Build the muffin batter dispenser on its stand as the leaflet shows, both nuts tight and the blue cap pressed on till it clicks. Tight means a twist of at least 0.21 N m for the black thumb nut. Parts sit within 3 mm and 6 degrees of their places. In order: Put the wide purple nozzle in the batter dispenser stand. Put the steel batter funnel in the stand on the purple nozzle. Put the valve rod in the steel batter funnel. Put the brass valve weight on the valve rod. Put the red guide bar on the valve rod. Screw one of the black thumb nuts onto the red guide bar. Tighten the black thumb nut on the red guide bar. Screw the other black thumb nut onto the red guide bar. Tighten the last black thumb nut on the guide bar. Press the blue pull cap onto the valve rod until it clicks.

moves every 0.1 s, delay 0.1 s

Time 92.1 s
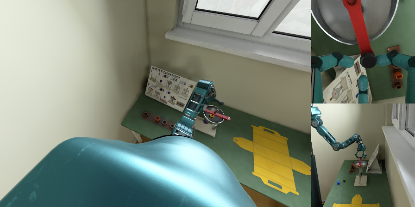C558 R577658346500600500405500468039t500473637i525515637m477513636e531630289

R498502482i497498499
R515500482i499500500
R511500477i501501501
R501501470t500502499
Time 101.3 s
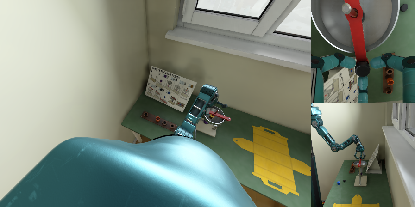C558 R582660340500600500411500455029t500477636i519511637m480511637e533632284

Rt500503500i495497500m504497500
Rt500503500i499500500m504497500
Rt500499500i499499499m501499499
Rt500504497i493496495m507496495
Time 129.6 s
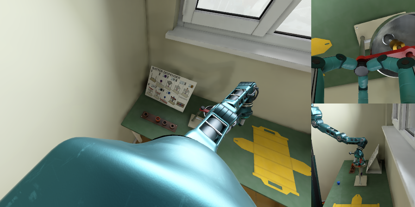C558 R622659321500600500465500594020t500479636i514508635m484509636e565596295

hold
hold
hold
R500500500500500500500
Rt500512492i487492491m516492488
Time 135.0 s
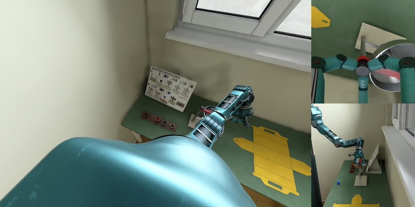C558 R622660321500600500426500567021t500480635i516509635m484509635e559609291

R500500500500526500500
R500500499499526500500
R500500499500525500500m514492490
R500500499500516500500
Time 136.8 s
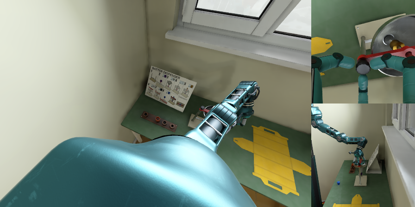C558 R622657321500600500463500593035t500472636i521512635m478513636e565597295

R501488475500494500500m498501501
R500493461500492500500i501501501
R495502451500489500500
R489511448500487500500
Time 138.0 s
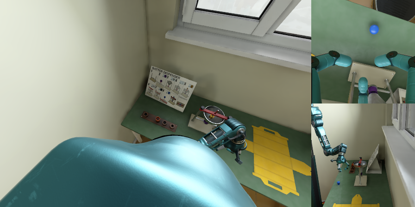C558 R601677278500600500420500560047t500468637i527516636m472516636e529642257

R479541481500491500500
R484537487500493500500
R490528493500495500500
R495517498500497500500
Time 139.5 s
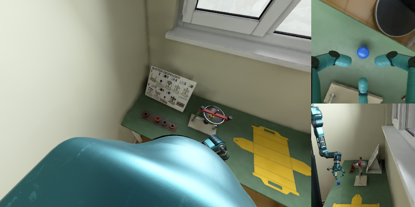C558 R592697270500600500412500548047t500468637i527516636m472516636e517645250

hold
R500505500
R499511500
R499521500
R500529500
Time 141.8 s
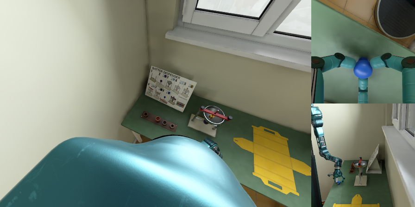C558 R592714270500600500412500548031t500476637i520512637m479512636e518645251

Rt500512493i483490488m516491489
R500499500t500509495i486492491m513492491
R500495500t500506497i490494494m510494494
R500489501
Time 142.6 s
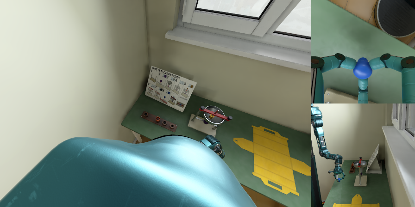C558 R592701274501600500411501546027t500477635i518511635m481511635e518645251

R502453525500494501500t500509495i487492491m513492491
R502452526500494500500t500510494i485491490m515491490
R502452526500495500500
R502452526500496501500
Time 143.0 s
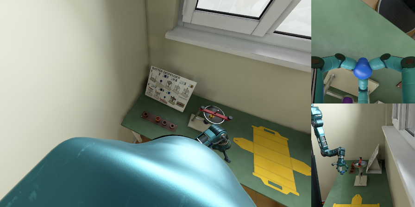C558 R593683283501600500408501540027t500478635i518511635m481511635e522644255

R502454527500497501500
R503456530500498501500
R504458533
R506460536t500506496i490493493m510493493
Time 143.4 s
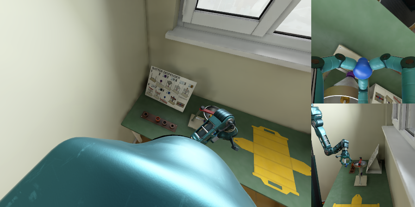C558 R594662297500600500407500536027t500478635i518511635m481511635e534638268

R507464539500499500500t500506497i490494494
R508466541
R510468542
R511470543
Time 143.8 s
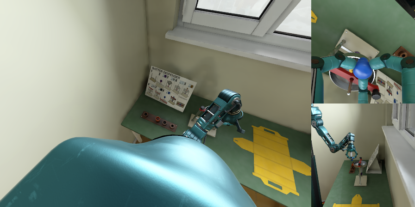C558 R598647315500600500406500535027t500477635i518511636m481511635e543628283

R510474539
R508479533500499500500
R506485524
R504490515
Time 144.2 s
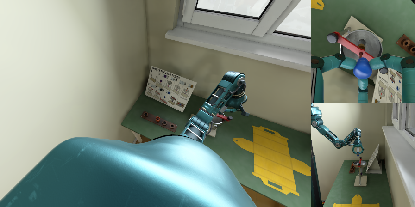C558 R601638328500600499406500534027t500477635i518511636m481511635e547618292

hold
R500498501
hold
Ri490493493m510493493
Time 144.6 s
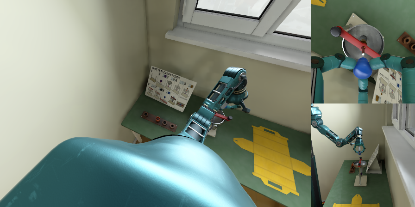C558 R602637330500600500406500534027t500477635i518511636m481511635e549615295

Ri490493493m510493493
Ri490493493m510493493
R500503500i490493493m510493493
R500508500i490493493m510493493
R500513500i490493493m510493493
R500518501i490493493m510493493
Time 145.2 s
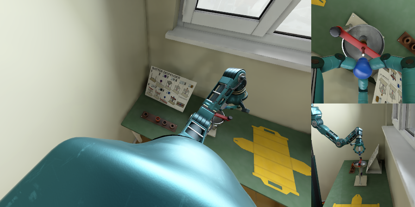C558 R602638330500600500406500534027t500477635i518511636m481511635e548616294

R500518501i490493493m510493493
R499513500i490493493m510493493
R500508500i490493493m510493493
R500507500i490493493m510493493
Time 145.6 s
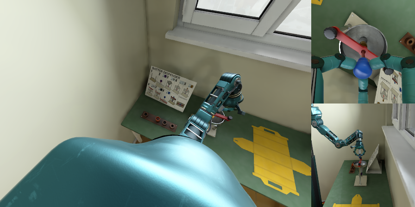C558 R602645331500600499406500534027t500477635i518511636m481511635e547618293

R500508499i490493493m510492493
R500508500i490493493m510492493
R500507500i491493493m509492493
R500507500i491493493m509492493
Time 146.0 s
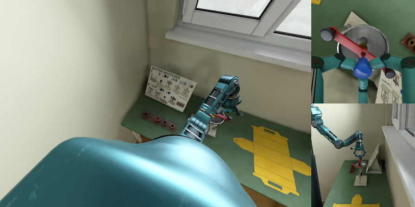C558 R602649331500600500406500534027t500477635i518511635m481511635e546619292

R500509500t500507496i489492492m511491492
R500511500t500508496i487491492m513491492
R500511500t500510495i486490491m514490491
R500511500i486490492m514490491
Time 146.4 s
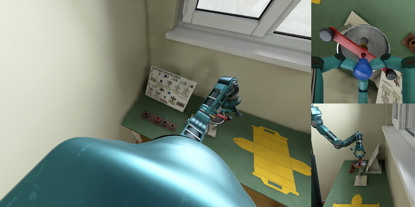C558 R602649331501600500406501534027t500478634i518511634m481511634e547620292

Rt500509496i486490492m514490491
Rt500510495i485491491
R500510500
R500509500t500505498i492495496m508495496
R500507500t500500501i499500500m501500500
R500505500t500499500i500500501m500500501
R500503500t500498500i501500500m499500500
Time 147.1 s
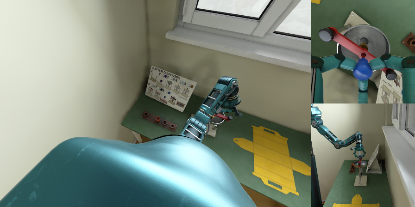C558 R602649331501600500406501534029t500477634i519511634m480512634e546620292

R500501500t500498500i501501500m499501500
R500500500t500497500i502501500m498501500
R500492500t500493502i507504501m494503501
R500480500t500493502i508505502m493504502
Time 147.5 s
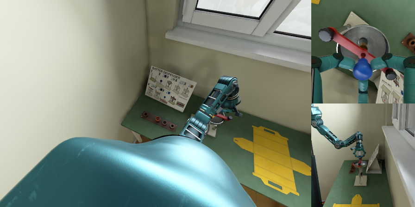C558 R602649331500600500406500534033t500475634i521512634m479512634e546620292

R502474497i506503502m495503502
R504476491500499500500t500499501
R509478481
R515479469
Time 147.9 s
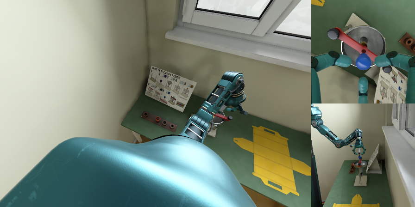C558 R603640329500600500406501534047t500468636i528516636m473516636e548617293

R521480459
R523483454
R522487455500499501500
R519490459
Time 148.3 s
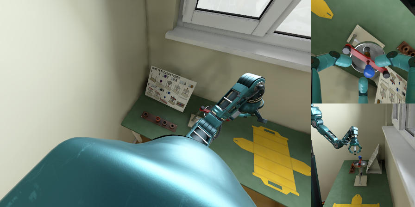C558 R610632313500600500406500533047t500469636i528516636m473516636e555617287

R514492468
R509495480
R505498490
R502499497
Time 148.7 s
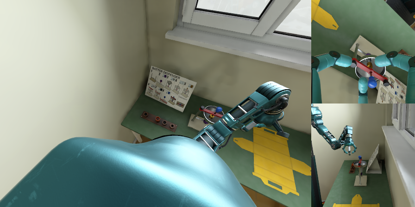C558 R617628299499600500406499533047t500469636i528516636m473516636e560616280

R501500499
hold
hold
hold
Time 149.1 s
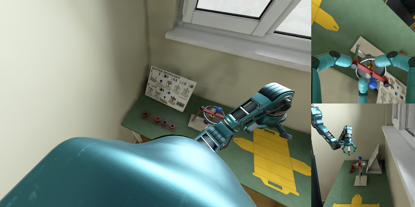C558 R617628298500600500406500533047t500469636i528516636m473516636e561616279

hold
hold
hold
hold
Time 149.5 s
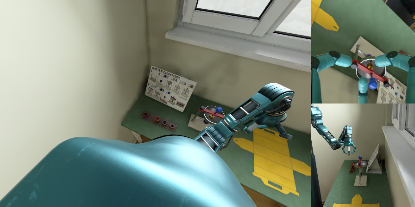C558 R617628298500600500406500533047t500469636i528516636m473516636e561616279

hold
hold
hold
hold
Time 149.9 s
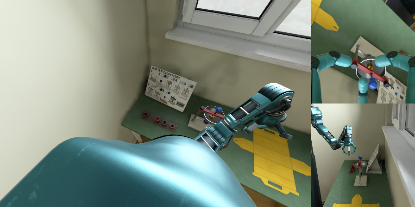C558 R617628298500600500406500533047t500469636i528516636m473516636e561616279

done
